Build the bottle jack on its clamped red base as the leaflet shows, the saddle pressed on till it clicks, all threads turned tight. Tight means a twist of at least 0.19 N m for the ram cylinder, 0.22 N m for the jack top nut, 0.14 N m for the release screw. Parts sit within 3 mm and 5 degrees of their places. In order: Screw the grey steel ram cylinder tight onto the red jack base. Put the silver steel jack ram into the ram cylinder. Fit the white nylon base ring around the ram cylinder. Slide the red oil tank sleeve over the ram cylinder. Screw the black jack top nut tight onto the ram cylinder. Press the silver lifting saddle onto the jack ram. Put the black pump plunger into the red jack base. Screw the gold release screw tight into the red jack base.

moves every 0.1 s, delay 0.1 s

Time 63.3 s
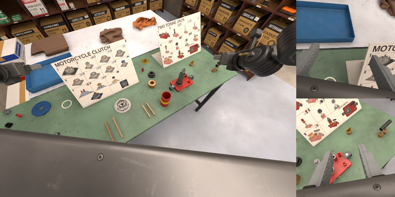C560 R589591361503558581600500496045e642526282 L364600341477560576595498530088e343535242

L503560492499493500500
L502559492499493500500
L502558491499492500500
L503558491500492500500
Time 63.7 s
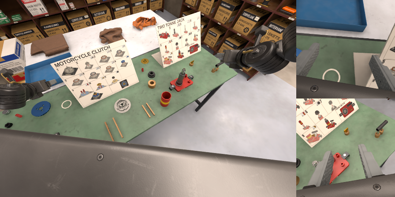C560 R590590361504559581600500495045e641525282 L365625338469562572591499540088e342547251

R501500500 L503558492500493500500
L502557492499493500500
L502547493500493500500
L502535495500495500500
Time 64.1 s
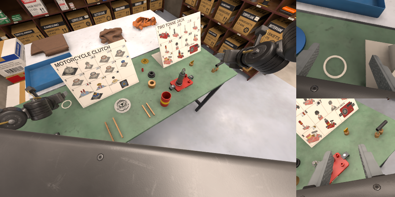C560 R590590361504559581600500495045e641525282 L366648334461563568587500550088e345565260

L501519497
L500506499500499501500
hold
L501500500
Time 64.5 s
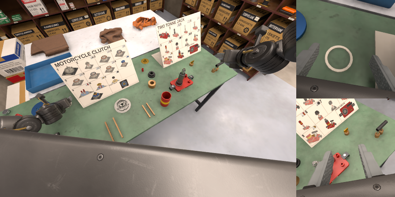C560 R590590361504559581600500495045e641525282 L366655333458562566585501553088e346570262

hold
hold
L495514503
L490528506501500499500
